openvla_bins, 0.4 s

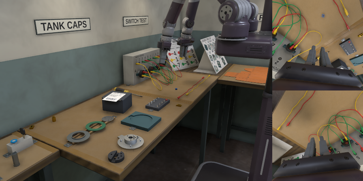R 326 -247 1570, -6 88 47, -89 16 -43, 18. L 161 -182 1386, -15 94 30, 10 32 -94, 18. Base. Camera 468, -2 -95 -32

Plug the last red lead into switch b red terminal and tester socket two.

133 129 131 128 136 130 48 130 131 125 127 121 125 48 128 128 128
